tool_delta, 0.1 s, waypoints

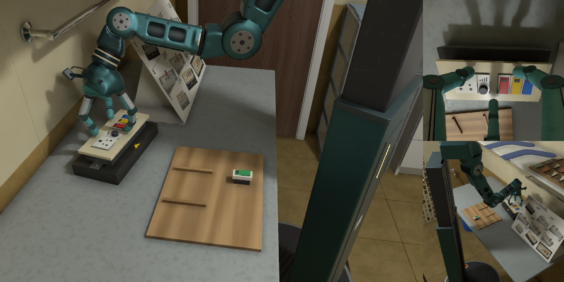R -241 482 730, 0 100 0, 71 0 70, 71, tips 0 -44 153, 38 22 153, -38 22 152. Base. Camera 572, 1 59 81, 100 -2 0

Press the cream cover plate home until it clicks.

R497502502500500503500t500500500i500500500m501500500 B500500500
